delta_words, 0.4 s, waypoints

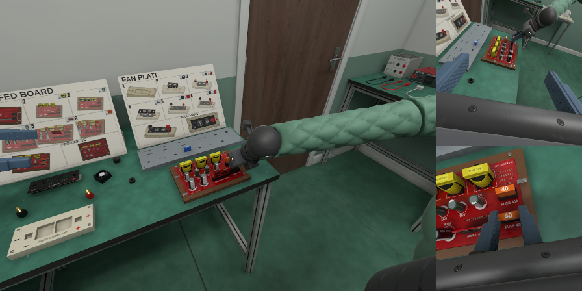R 64 485 561, -27 79 55, 90 0 44, 28. L -400 267 356, 84 27 48, 51 -4 -86, 110. Base. Camera 547, 0 59 81, 100 0 0

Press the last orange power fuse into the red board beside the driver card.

R down 6 tipaway 0 close 10 L right 0 B500500500
